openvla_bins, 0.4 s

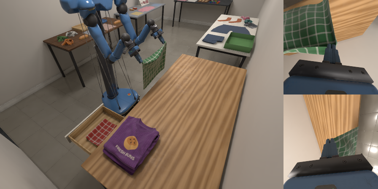R -8 -277 1214, 55 81 19, -61 24 75, 2. L 220 -528 1461, 59 77 23, 76 -63 16, 2. Base. Camera 1798, -4 -73 -68

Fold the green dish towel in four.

128 128 128 128 128 128 1 128 128 128 128 128 128 0 170 128 128
